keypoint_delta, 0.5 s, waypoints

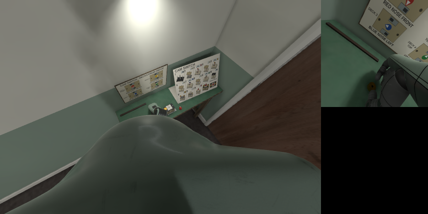R -73 949 420, -1 100 3, -47 -3 88, 18, tips 22 30 128, 23 82 130, 8 53 89, -13 49 79. Camera 965, 0 89 45, 100 0 0

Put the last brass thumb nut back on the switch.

R500514500499500504502500496t500500500i500500500m500500500r500500500
